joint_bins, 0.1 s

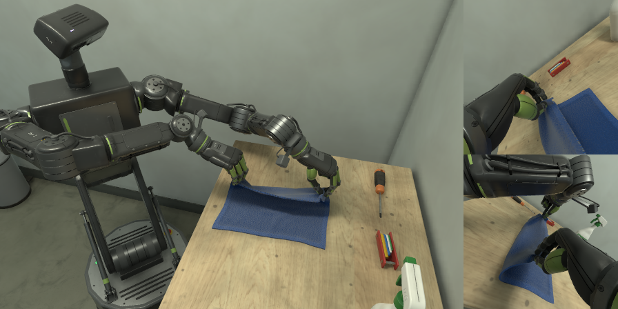R joints 100 -20 -94 76 -125 54 -110, 418 330 1011, 14 24 -96, 70 66 27, 0, tips 16 42 122, 22 58 126, 4 56 125, -12 51 122, -28 53 109. L joints 59 53 -32 83 27 -88 49, 592 510 1006, 15 12 -98, -70 -69 -19, 0, tips 16 -41 123, 23 -57 125, 6 -56 124, -10 -43 56, -22 -42 51. Torso joints 379. Camera 1015 -15 1655, -68 37 -63, 49 87 -1

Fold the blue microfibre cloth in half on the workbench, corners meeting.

121 132 130 123 129 126 116 0 128 128 128 128 128 128 128 128 128 128 128 128 128 128 128 132 119 124 115 123 132 129 1 128 128 128 128 128 128 128 128 128 128 128 128 128 128 128 130
